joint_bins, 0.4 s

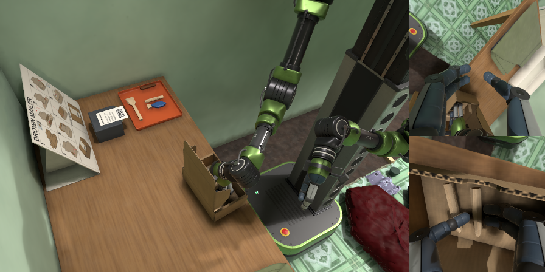R joints -37 27 59 -47 -100 -76, 551 10 5, 5 -14 -99, -34 93 -15, 21, tips 0 -20 129, 12 19 130, -12 18 130. L joints -20 -26 141 -54 -76 -126, 386 257 176, 32 27 -91, 69 58 42, 23, tips 0 21 146, 12 -20 147, -12 -20 147. Torso joints 652. Base. Camera 915 513 1019, -34 -56 -76, -88 46 5

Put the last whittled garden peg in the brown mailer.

128 126 135 127 124 124 49 128 127 129 128 128 128 128 128 128 128 128 128 128 128 128 47 128 128 128 128 128 128 128 128 128 128 128 128 128
